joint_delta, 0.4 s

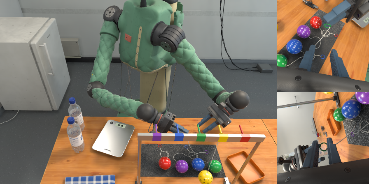R joints 50 -18 -70 84 -103 43 55, 485 619 165, -28 92 -26, 14 -23 -96, 19. L joints -25 36 65 126 -89 93 -35, 403 669 172, 66 -39 -64, -50 -86 0, 34. Torso joints 566. Camera 1118 856 962, -59 -48 -65, -64 76 1

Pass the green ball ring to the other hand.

R498503491501532450551497 L514512463507480480521500
